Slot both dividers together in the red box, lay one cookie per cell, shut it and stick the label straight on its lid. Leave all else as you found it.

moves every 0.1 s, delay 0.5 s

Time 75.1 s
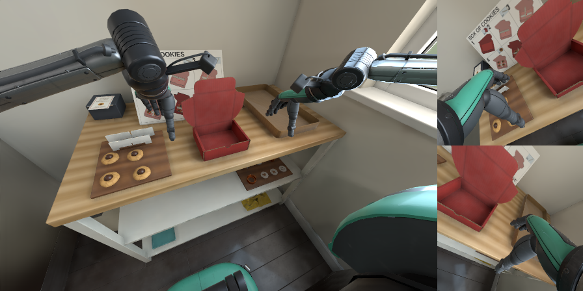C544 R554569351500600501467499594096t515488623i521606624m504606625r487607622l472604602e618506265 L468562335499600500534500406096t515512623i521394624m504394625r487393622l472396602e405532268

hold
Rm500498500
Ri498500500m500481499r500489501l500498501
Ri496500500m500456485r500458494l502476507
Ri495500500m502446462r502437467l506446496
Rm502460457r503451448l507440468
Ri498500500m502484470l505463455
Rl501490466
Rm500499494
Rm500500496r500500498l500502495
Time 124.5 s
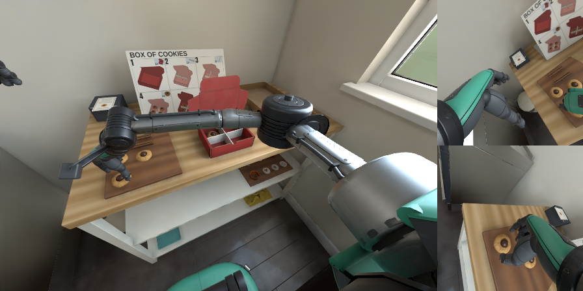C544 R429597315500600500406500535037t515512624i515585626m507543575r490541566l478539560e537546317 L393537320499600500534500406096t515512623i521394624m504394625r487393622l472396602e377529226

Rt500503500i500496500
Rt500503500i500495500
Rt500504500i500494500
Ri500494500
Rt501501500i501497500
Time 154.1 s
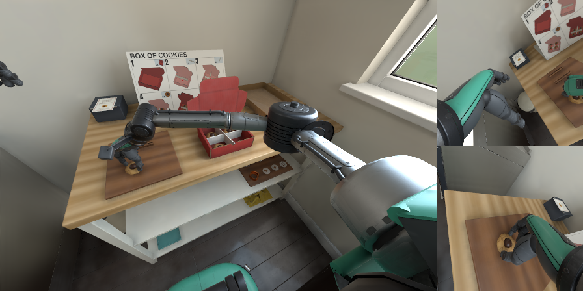C544 R431600323498600495406500535026t515517624i515573626m507543569r490541562l479540556e540548317 L393538320499600500534500406096t515512623i521394624m504394625r487393622l472396602e377529226

R495500486
R498500495
R500500499t502505499
hold
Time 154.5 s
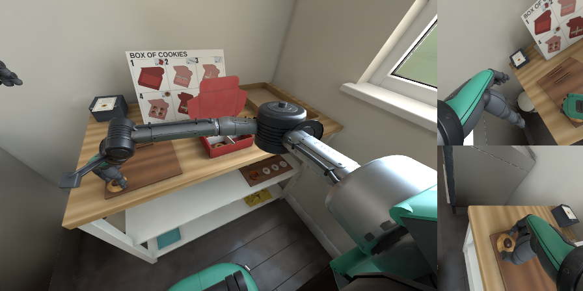C544 R426600309498600495406500535026t515517624i515573626m507543569r490541562l479540556e534548316 L393538320499600500534500406096t515512623i521394624m504394625r487393622l472396602e377529226

hold
R501499499t500502500i500498500
Rt499500500i500499500
R501500499t499499500i500501500
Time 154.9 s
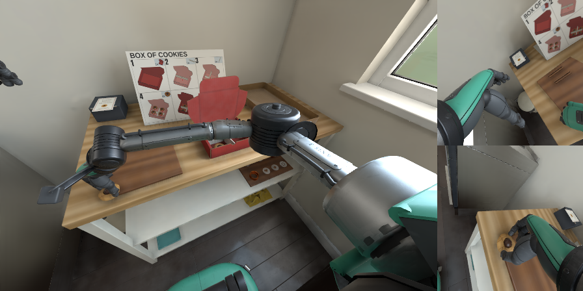C544 R424600305498600495406500535026t515517624i515573625m507543569r490541562l479540556e532549315 L393538320499600500534500406096t515512623i521394624m504394625r487393622l472396602e377529226

R501501500t499498500i500502500
R501504500t499497500i500503500
R500506500t500497500i500503500
R500507499t500494500i500509500m500500502r500500502l500500501
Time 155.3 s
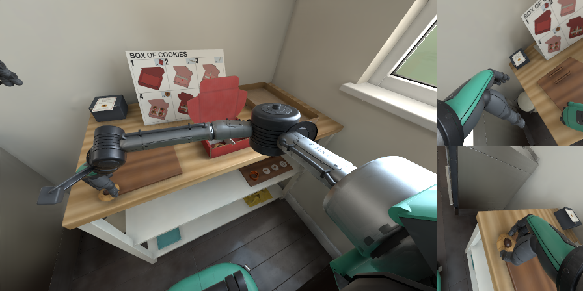C544 R424600305498600495406500535027t516517624i515573626m507543569r490541562l479540556e532549315 L393538320499600500534500406096t515512623i521394624m504394625r487393622l472396602e377529226

R500506499t500494500i500508499m500500503l500500502
Rm500500504r500500502
Rt500501500i500501500r500500502l500500502
R500500500t500502500i500499500
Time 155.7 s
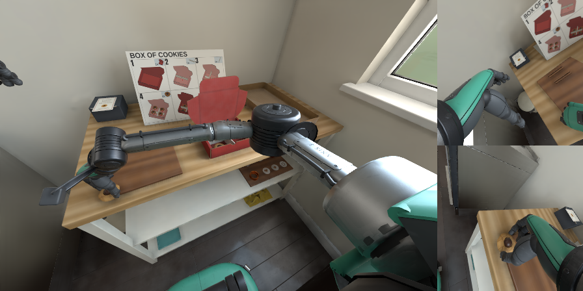C544 R424601305498600495406500535032t515514624i515577626m507543569r490541562l479540556e532549315 L393538320499600500534500406096t515512623i521394624m504394625r487393622l472396602e377529226

Rl500499501
Ri500499500r500499501
Rm500500501
R500500500
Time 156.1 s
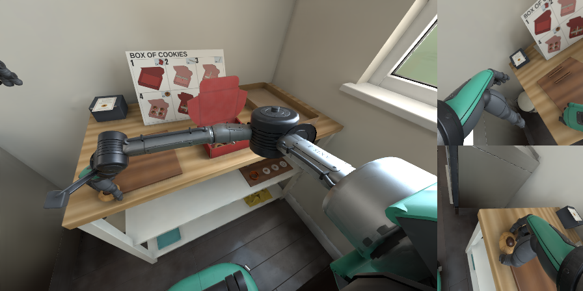C544 R424603304498600495406500535039t515510624i515584625m506543574r490541565l479540559e532550315 L393538320499600500534500406096t515512623i521394624m504394625r487393622l472396602e377529226

R500501500l501500501
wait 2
R501499500t500502500i500497500
R501497500t500504500i500494500
R500497500t500504500
Rt500504500i500495500
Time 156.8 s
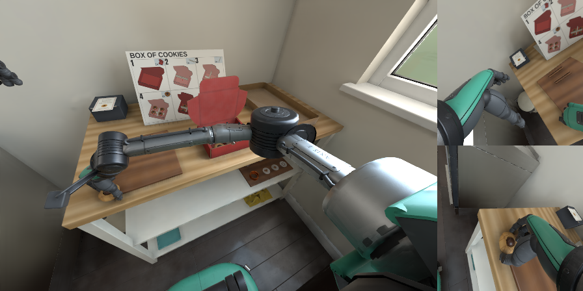C544 R424603304498600495406500535038t515510624i515583625m506543575r490540566l479539560e532551315 L393538320499600500534500406096t515512623i521394624m504394625r487393622l472396602e377529226

Rt500501500i500498500
R501498500t501506500i501494500m500500498r500501498l500500498
R503490502t501507499m500500497r500500497e503492503
R508482505t501508499i501493499m500500497r500500497l500500497e508488505
R521481512500499500500t500508499i500492499m500500497r500500497e522489507
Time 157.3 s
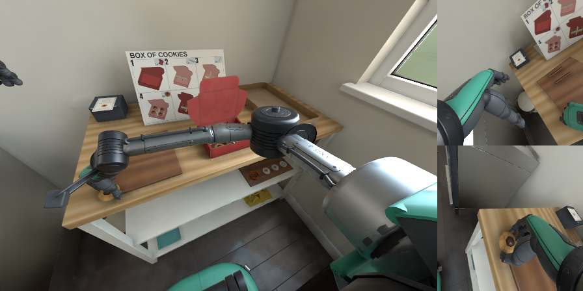C544 R424603304498600495406500535033t515513624i515579625m506543575r490540566l479539560e532550315 L393538320499600500534500406096t515512623i521394624m504394625r487393622l472396602e377529226

R534484520m500500497r500500497l501500498e536491509
R542486525m500500497r500500497l501501498
R544487527m500500497r500500497l500501498
R545487527500499500500
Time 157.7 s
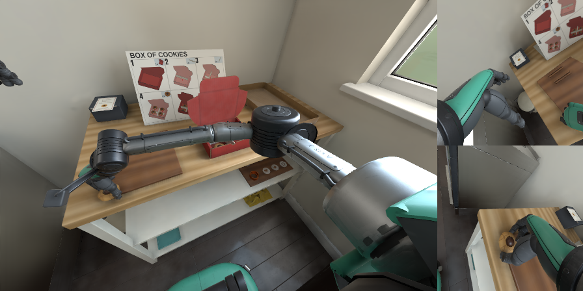C544 R425600305498600495406500535031t515514624i516578625m506543572r490540564l479539558e534548316 L393538320499600500534500406096t515512623i521394624m504394625r487393622l472396602e377529226

R545489527499498499500m500500497r500501498l500500498
R544489527e543492496
R544489528e543492493
R545489528500498500500m500501499r499501499l500501499e540492491
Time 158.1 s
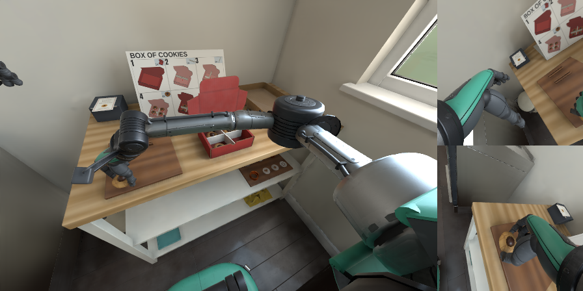C544 R440593313498600495406500534031t515514624i515577625m507543568r490540560l479540555e551544319 L393538320499600500534500406096t515512623i521394624m504394625r487393622l472396602e377529226

R545489528
R545491528500498499500
R544492528500498499500
R545493528
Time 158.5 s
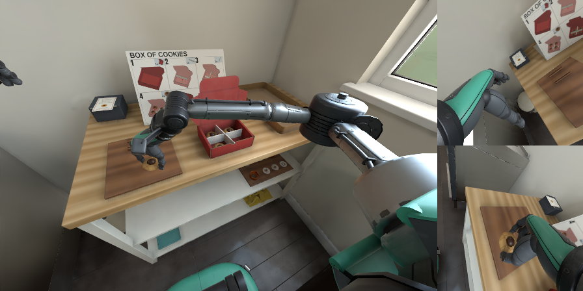C544 R458589325498600495406500533031t515514624i515577625m507543565r490541558l479540553e570542317 L393538320499600500534500406096t515512623i521394624m504394625r487393622l472396602e377529226

R545494527499498500500
R546497527
R546498527500499500500e522496485
R546499527500499499500
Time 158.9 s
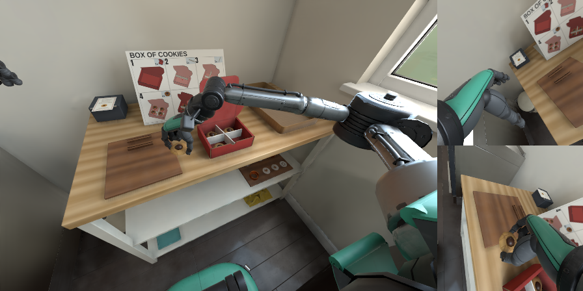C544 R477584336498600495405500530031t515514624i515577625m507544564r490542557l478541552e585540312 L393537320499600500534500406096t515512623i521394624m504394625r487393622l472396602e377529226

R546500526500498499500
R545503525
R543505524500499500500
R536507520500499500500
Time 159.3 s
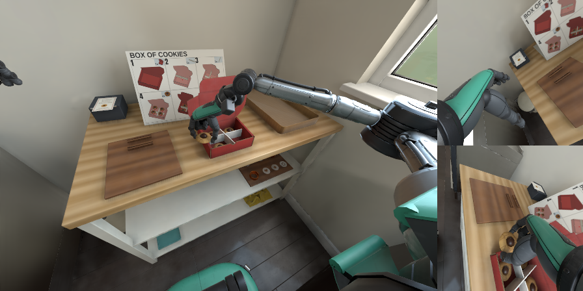C544 R497582348498600494404500528031t515514624i515577625m507544564r490542557l478541552e596540305 L393538320499600500534500406096t515512623i521394624m504394625r487393622l472396602e377529226

R526509514
R514506507
R505502503
hold
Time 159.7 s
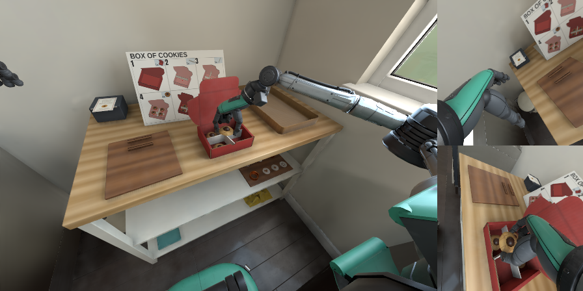C544 R516583359498600495403500526031t515514624i515577625m507544564r490542557l478541552e602540300 L393538320499600500534500406096t515512623i521394624m504394625r487393622l472396602e377529226

hold
hold
R502510500
R504521500
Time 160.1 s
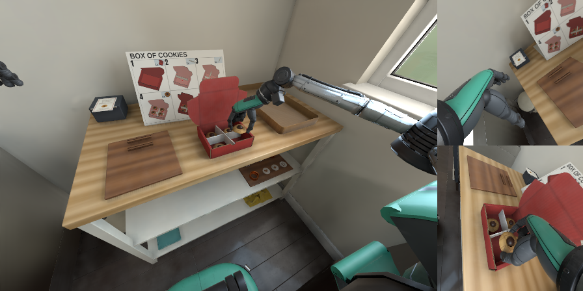C544 R525586364498600494403500525031t515514624i515577625m507544564r490542557l478541552e603541299 L393538320499600500534500406096t515512623i521394624m504394625r487393622l472396602e377529226

R503526499
R501525500e500503500
R500524500
R500520500
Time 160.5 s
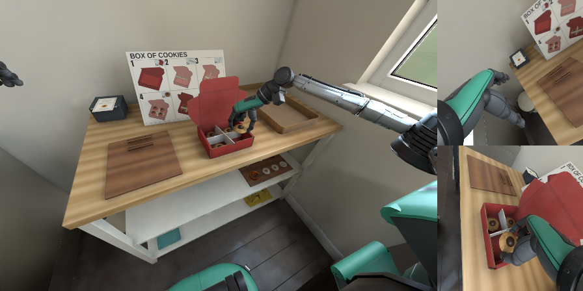C544 R526587364498600495403500525031t515514624i515577625m507544564r490542557l478541552e603541299 L393538320499600500534501406096t515512623i521394624m504394625r487393622l472396602e377529226

R500512499
hold
hold
hold
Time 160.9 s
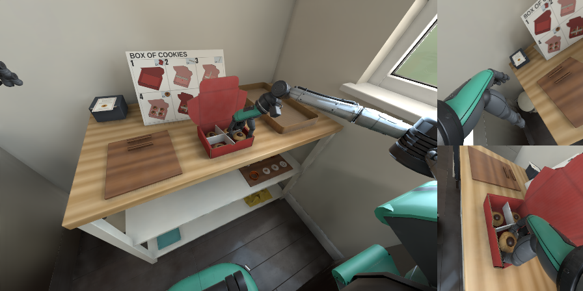C544 R527598364499600494403500525031t515515624i515577625m507544564r490542557l478541552e603543299 L393538320499600500534500406096t515512623i521394624m504394625r487393622l472396602e377529226

Rt500504500i501496500
Rt501500500i500499500
Rt500499500i500501500
Rt500498500i500502500
hold
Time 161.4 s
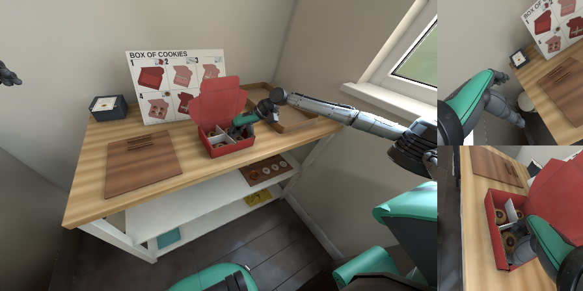C544 R527601364499600494403500525031t515515624i515577625m507544564r490542557l478541552e603544299 L393537320499600500534501406096t515512623i521394624m504394625r487393622l472396602e377529226

hold
R500493500
R500480500
R500469500
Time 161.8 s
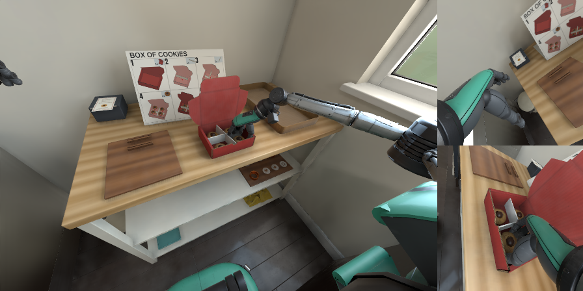C544 R527601364499600494403500525033t515513624i515579625m507544564r490542557l478541552e603544299 L393537320499600500534500406096t515512623i521394624m504394625r487393622l472396602e377529226

R500465500t500501500i500501500m500499503r500500502l500500502
R500472500m500499506r500500504l501498503
Rm500500506r500499503l501498503
R500497500m500500506r500500502l500499502
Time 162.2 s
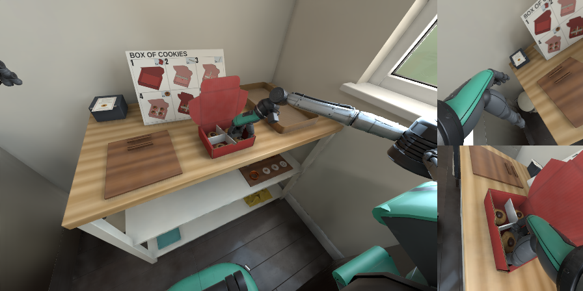C544 R527599364499600494403500525035t515512624i515579625m507544564r490542557l478541552e604543298 L393538320499600500534500406096t515512623i521394624m504394625r487393622l472396602e377529226

Rr500500502l500500502
Rr500500502
Rm500500501r500500502l500500502 Lm500501500
Rr500500502 Li498500500m500515500r500508501l500501501
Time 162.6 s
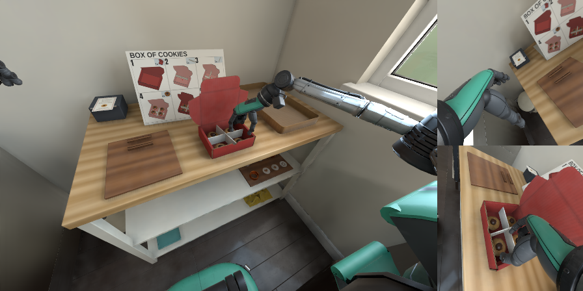C544 R526587364498600495403500525034t515513624i515580625m507543569r490541560l479540555e604540299 L393537320499600500534501406096t515512623i521394624m504394625r487393622l472396602e377529226

Rr500500502l500500502 Li496500500m500547485r500538496l502520507
Rr500500502 Li495500500m501554465r502562471l505552498
Rl501500501 Lm502540454r502552450l507562471
Rr500499501 Li498500500m502516466r503524452l505539452
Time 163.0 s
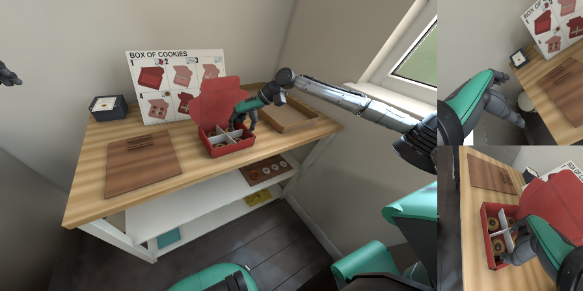C544 R526587364499600495403500525034t515513624i515580625m507543574r490541563l478539557e604540298 L393537320499600500534500406096t515512623i521394624m504394625r487393622l472396602e377529226

Ll502512463
Lm501501495l500499484
Lr500500498l501500498
R497496498t500506500i500494500 Lm500500499l501500498
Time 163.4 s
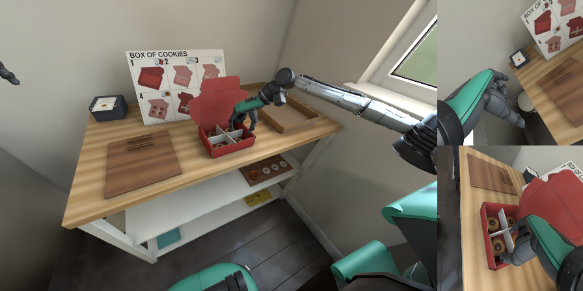C544 R526587364499600494403500525034t515513624i515580625m507543574r490541565l478539559e604540298 L393537320499600500534500406073t515512623i516396624m505452591r489456593l477450598e377529226

R490491496t500511500i500490500
R481485493t500505500i500496500r500500499
R475482490t500499500i500499500r500500501 Ll500499499
R474481489t500503500i500497500r500500501
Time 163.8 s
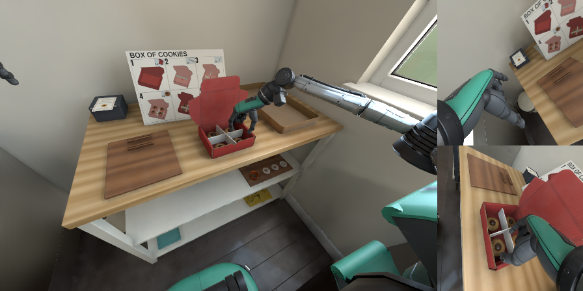C544 R526587364499600494403500525034t515513624i515580625m507543574r490540566l479539559e604540299 L393537320499600500534500406072t515512623i515394624m507456575r490460567l479462562e377529226

R477483490t500503499i500495499r500501500e494492506
R484489492t500501500i500498500r500500499e495493505
R493495496t500501500i500499500e498497502
Rt500505499i500495499m500500499r500500499l500500499e499502500
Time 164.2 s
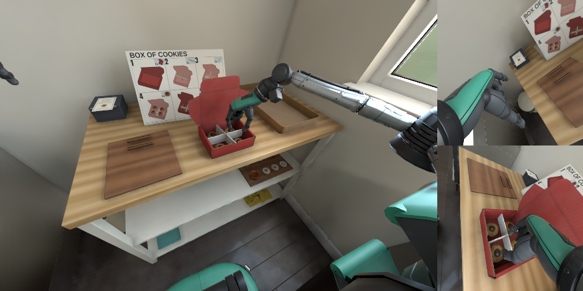C544 R520582361499600494403500525024t515520624i515574625m507543574r490540566l479539559e602540300 L393537320499600500534500406072t515512623i515394624m506456574r490460566l479461560e377529226

Rt500500501i500499500m500500501r500500501l500499500
Rt500504500i500496500m500500499r500500499l500500499
R500500500t500499501i500502501m500500501r500500501l500500501
B500497500
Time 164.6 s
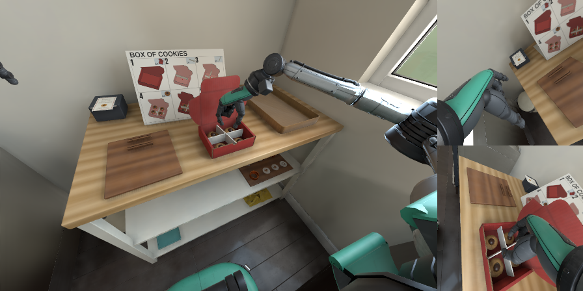C544 R513577358499600494403500525020t515522624i515571625m507543574r490540566l479539559e600537302 L393537320499600500534500406072t515512623i515394624m506456574r490460566l479461559e377529226

Rt500499500 B502487500
B503473500
B505459501
B505450501
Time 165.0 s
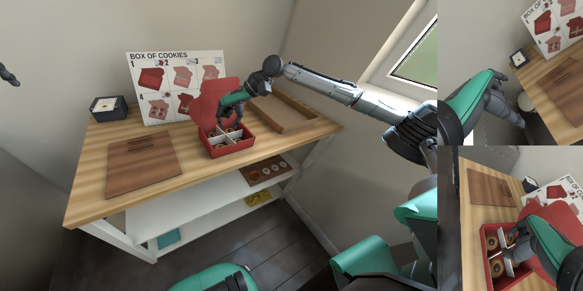C544 R513577358499600494403500525016t515525624i515568625m507543573r490540565l478539559e600539303 L393538320499600500534500406072t515512623i515394624m506456574r490460566l479461559e377529226

B506444500
B506442500
B507444501
B506450501
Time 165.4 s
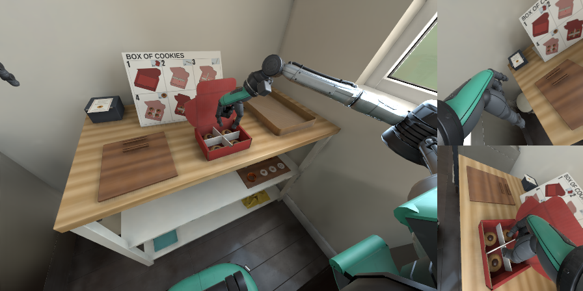C544 R513577358499600495403501525017t515524624i515570626m507543574r490540566l478539560e601539303 L393538320500600500534501406072t515512623i515394624m506456574r490460566l479461559e379529226

B505460500
B503473500
B501487500
hold
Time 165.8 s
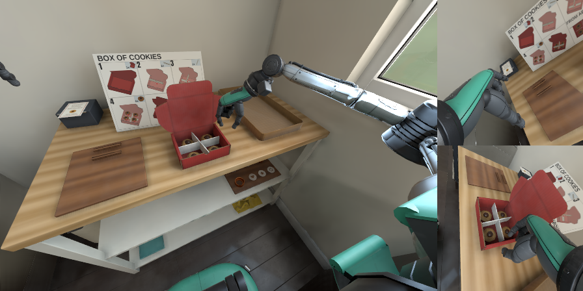C544 R513577358498600494403500525017t515524624i515570626m507543574r490540566l478539560e599539302 L393538320499600500534501406072t515512623i515394624m506456574r490460566l479461559e377529226

hold
hold
hold
hold
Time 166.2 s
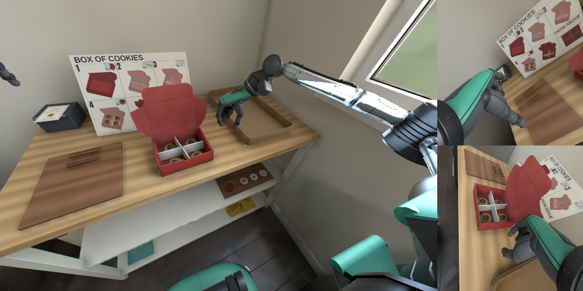C544 R512578358498600494403499525017t515524624i515570626m507543574r490540566l478539560e598539302 L393538320498600500534500406072t515512623i515394624m506456574r490460566l479461559e376529225

hold
hold
R494499498501506500500t500503500i500497500
R490499497502513501500t500505499i500495499m500500499r500500499l501500499
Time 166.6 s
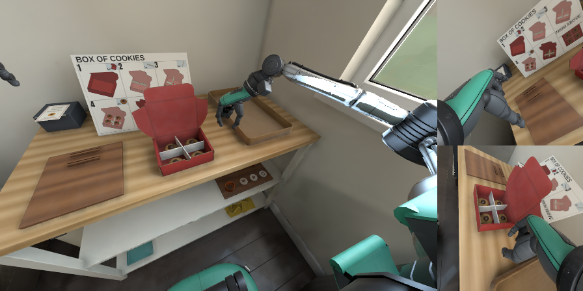C544 R513577358499600494403500525017t515524624i515570626m507543574r490540566l478539560e600539303 L393538320499600500534500406072t515512623i515394624m506456574r490460566l479461559e377529226

R484503495502520501500t500502500i500497500m499500500l501500500
R479507493503524501500
R475509492503526501500
R475510492503526501500
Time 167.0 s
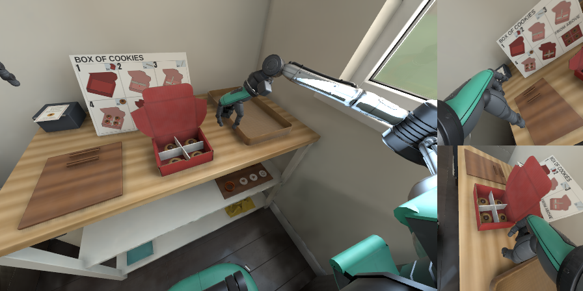C544 R512577358498600495404500528017t515525624i515569626m507543574r490540566l478539560e600538303 L393538320499600500534500406072t515512623i515394624m506456574r490460566l479461559e377529226

R474511492504526501500
R473511492504527501500
R471511492504526501500e472506518
R471512492503525501500e467506519
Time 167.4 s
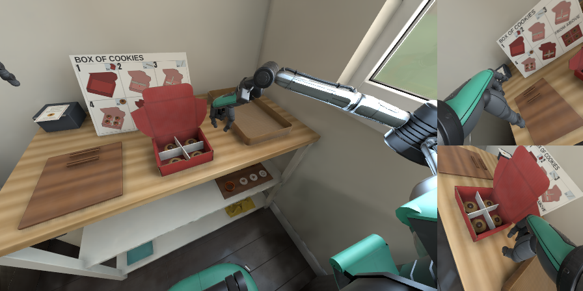C544 R504580356496600499418497558013t515527624i515567626m506543574r490540566l479539560e599539303 L393538320499600500534500406072t515512623i515394624m506456574r490460566l479461559e377529226

R477509494503520501500e471506515
R486507497502515500500e479506510
R495504498501509500500e488503505
R499502499
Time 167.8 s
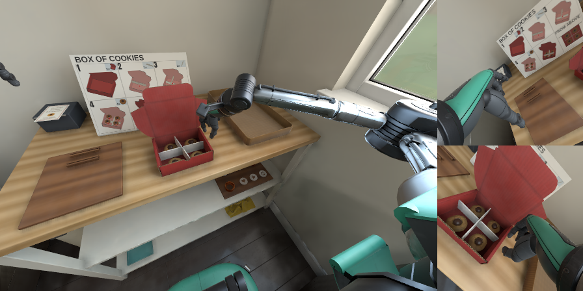C544 R492585353496600506445493584013t515527624i515567626m506543574r490540566l479539560e591541309 L393538320499600500534500406072t515512623i515394624m506456574r490460566l479461559e377529226

hold
R500500500
hold
hold
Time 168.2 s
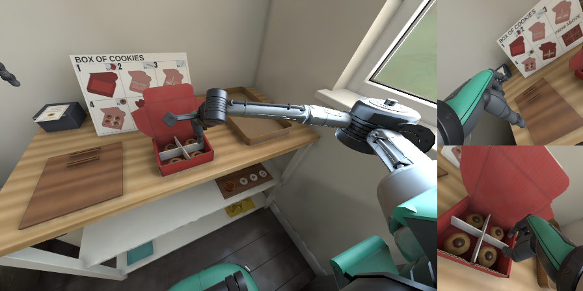C544 R486588352496599509466490593013t515527624i515567626m506543574r490540566l479539560e581543313 L393538320499600500534500406072t515512623i515394624m506456574r490460566l479461559e377529226

R496509500t500505500i500494500
R493518500500499500500
R494520500t500505500i500493500
R497516501t500504500i501493500
R500510500t500504500i501493500
Rt500504500i501493500
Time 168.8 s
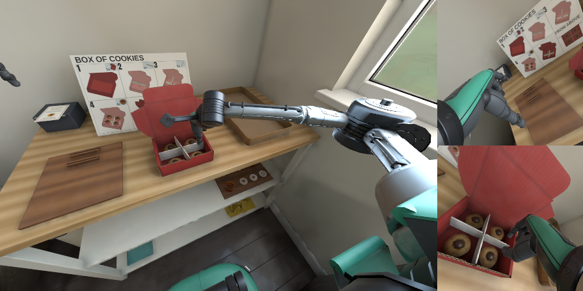C544 R485588352496599510466490594013t515527624i515566626m506543574r490540566l479539560e581544314 L393538320499600500534500406072t515512623i515394624m506456574r490460566l479461559e377529226

Rt500505500i501494499
Rt499505500i500496499
Rt500503500i500499500
Rt500504498i500495498m501500499l500500499
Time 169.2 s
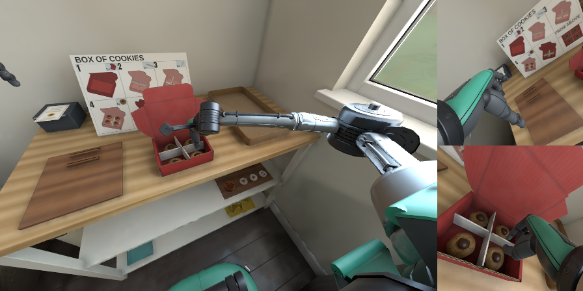C544 R483596352497600509465490593002t515533624i516557626m506543574r490540566l479539560e579547314 L393538320499600500534500406072t515512623i515394624m506456574r490460566l479461559e377529226

Rt501506498i502490497m501500497r500500497l500500497
Rt501506498
Rt501507498m500500497r500500497l501500497
Rm500500497r500500497l501501498
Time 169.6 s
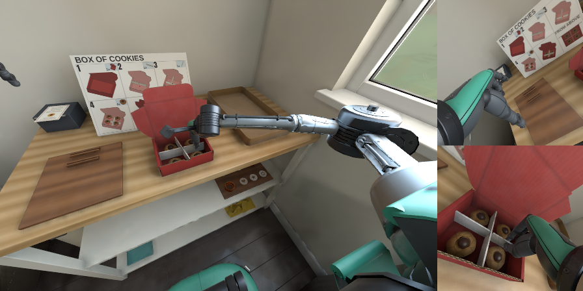C544 R483596352496599510465490593000t515537625i517553626m506543574r490540566l479539560e579547314 L393538320499600500534500406072t515512623i515394624m506456574r490460566l479461559e377529226

R500499501i500493498m500500497l500500498
R499499503500495500500m500500497r500500497l500500498
R497499505500490500500
R497500506500488500500i501494498m500500497r500501498l500501498
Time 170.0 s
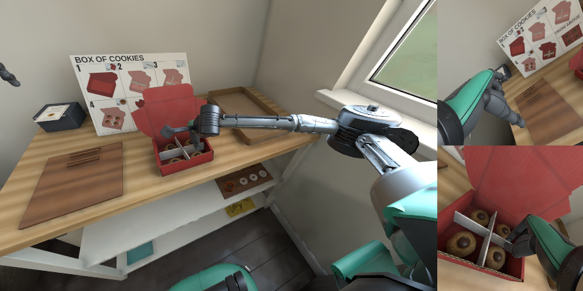C544 R483596352496599510466490593000t515537625i517551625m507543571r490540563l479539557e579547314 L393538320499600500534500406072t515512623i515394624m506456574r490460566l479461559e377529226

R497500506500488500500
R497499507500488501500
R497499506500489501500i501495498m500501499r499501499l500501499e504495499
R498499504500493500500
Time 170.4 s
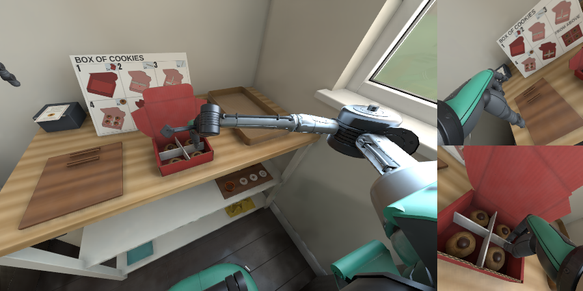C544 R483596353496599509461490592000t515537625i517550625m507543568r490540560l479540554e580547313 L393538320499600500534500406072t515512623i515394624m506456574r490460566l479461559e377529226

R499500501500497500500
R500500500
hold
hold
